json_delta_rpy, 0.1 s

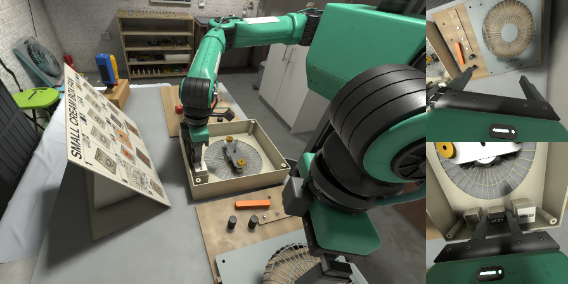R 692 -8 861, -1 0 -100, 19 98 0, 43. L 687 351 1015, 0 1 -100, 57 82 1, 110. Base. Camera 874 393 1302, -39 -64 -66, -89 45 8

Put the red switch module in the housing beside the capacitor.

{"right": {"position": {"x": -0.4, "y": -4.3, "z": 8.0}, "rotation": {"roll": -0.1, "pitch": 0.1, "yaw": 0.3}}}
